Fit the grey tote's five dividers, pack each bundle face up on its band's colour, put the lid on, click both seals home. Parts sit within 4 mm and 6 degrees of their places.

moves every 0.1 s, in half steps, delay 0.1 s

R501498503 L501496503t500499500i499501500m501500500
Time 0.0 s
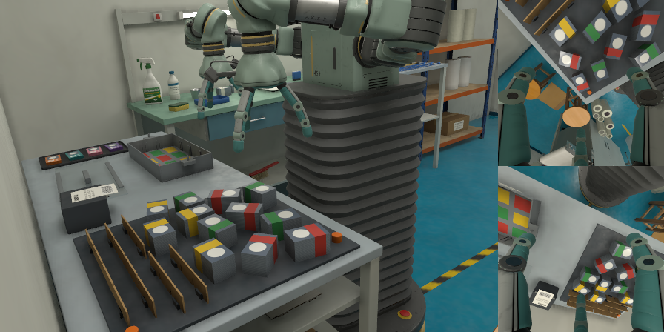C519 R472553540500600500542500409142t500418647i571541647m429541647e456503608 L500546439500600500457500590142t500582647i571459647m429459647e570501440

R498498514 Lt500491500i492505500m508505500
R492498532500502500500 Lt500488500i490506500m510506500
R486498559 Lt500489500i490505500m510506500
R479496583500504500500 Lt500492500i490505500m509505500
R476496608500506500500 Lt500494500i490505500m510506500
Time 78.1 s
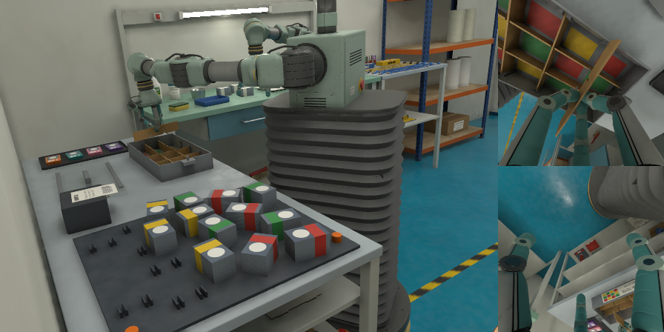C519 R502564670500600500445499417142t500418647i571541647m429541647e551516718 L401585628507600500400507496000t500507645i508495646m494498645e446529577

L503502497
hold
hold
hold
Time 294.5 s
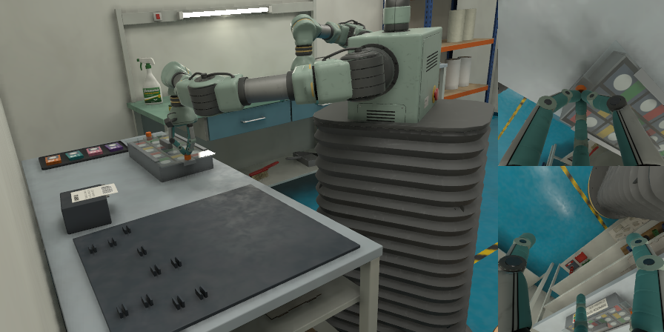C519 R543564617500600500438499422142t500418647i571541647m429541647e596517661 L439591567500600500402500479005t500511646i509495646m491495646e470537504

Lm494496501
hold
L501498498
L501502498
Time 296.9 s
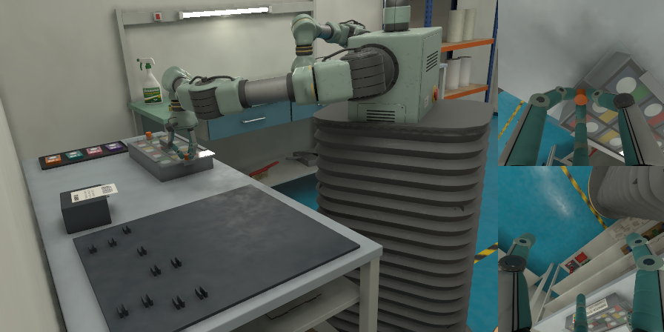C519 R543564617500600500438499421142t500418647i571541647m429541647e596517661 L439594567500600500402500479018t500517647i515491646m486492647e470539504

Lt500499499i498501499m502501499
Lt500501500i501500500m499499500
Lt500502500i502499500m498499500
L502496496t500503500i503498500m497498500
Lt500504500i503498500m496498500
Lt500504500i503498500m496498500
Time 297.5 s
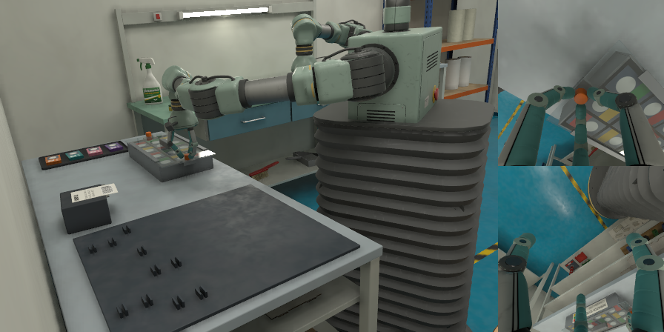C519 R543564617500600500438499421142t500418647i571541647m429541647e596517661 L439594567500600500402500479024t500520647i517490646m483490647e470538504

hold
L503496499t500502500i502499500m498499500
L503480497
L502460496t500504500i504498500m496498500e499484511
L501430489t500506500i505497500m495497500
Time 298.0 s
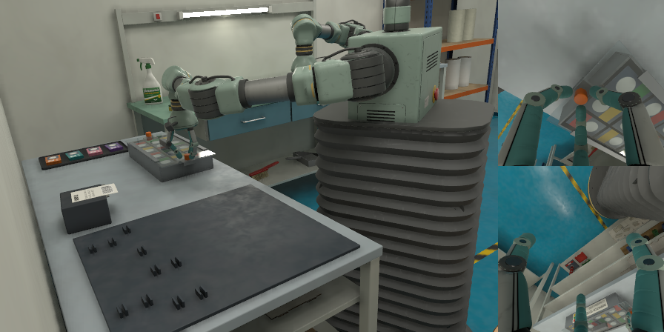C519 R543564617500600500438499421142t500418647i571541647m429541647e596517661 L439593567500600500402500479031t500524647i520488646m480488647e470538504

L498410477t500503500i503498500m497498500
L492394455t500509500i509495500m491495500
L487388432t500504500i504498500m496498500
L481396407t500510500i509495500m491495500
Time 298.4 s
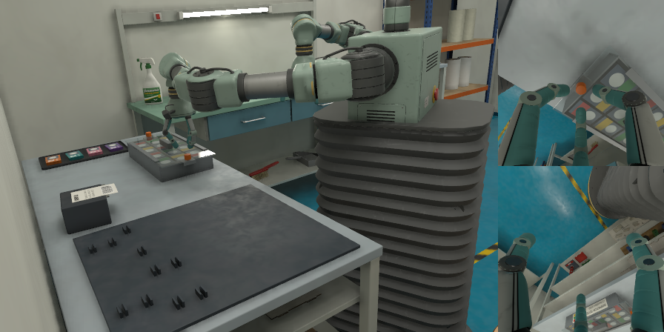C519 R543564617500600500438499421142t500418647i571541647m429541647e596517661 L438582565500600500402500479044t500530647i526485646m474485647e469532502

L478406391t500503500i503498500m497498500
L475424378t500510500i509495500m491495500
L472440370t500511500i510494500m490494500
L472456375
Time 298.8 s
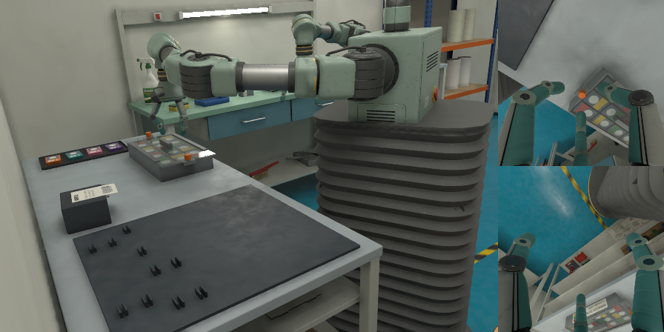C519 R543564617500600500438499421142t500418647i571541647m429541647e596517661 L434567550500600500402500479061t500539647i533481647m467481647e468522489

L474470384
L481482403
L486488425
L493494453
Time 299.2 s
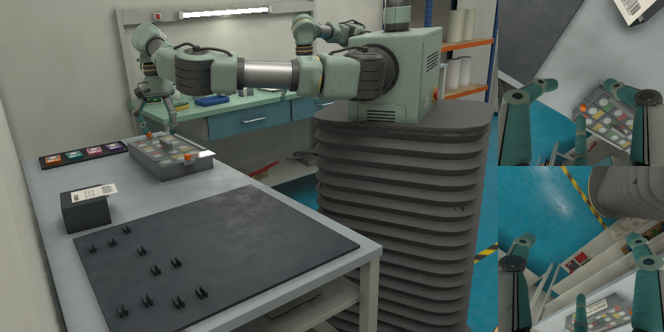C519 R543564617500600500438500421142t500418647i571541647m429541647e596517661 L430562532500600500402500479080t500548647i541476647m459476647e468518474

hold
hold
hold
hold
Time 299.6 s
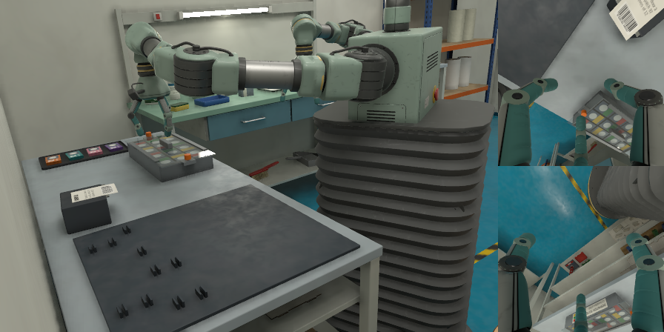C519 R543564617500600500438500421142t500418647i571541647m429541647e596517661 L428561526500600500402500479080t500548647i542476647m458476647e468518470

hold
hold
L503496499
hold
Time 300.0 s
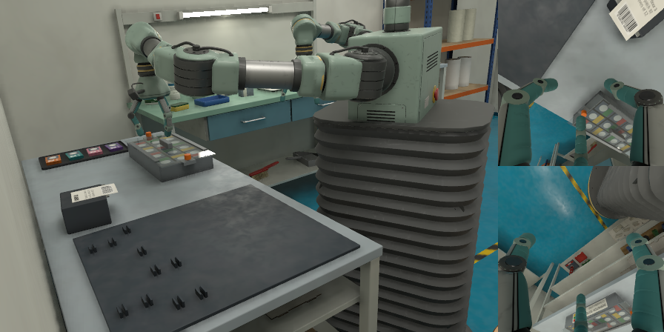C519 R543564617500600500438500421142t500418647i571541647m429541647e596517661 L428561526500600500402500479080t500548647i542476647m458476647e468518470

hold
hold
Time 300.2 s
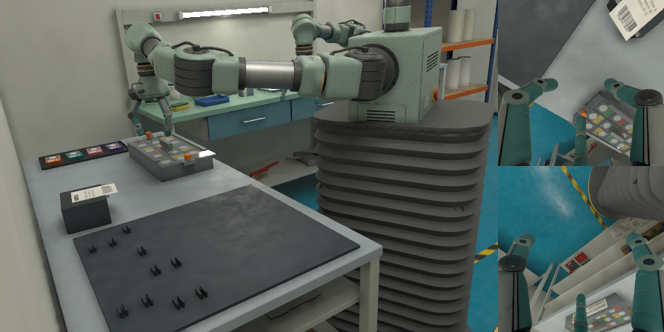C519 R543564617500600500438500421142t500418647i571541647m429541647e596517661 L428561526500600500402500479080t500548647i542476647m458476647e468518470

hold
hold
hold
hold
hold
hold
hold
hold
hold
L503496499
done
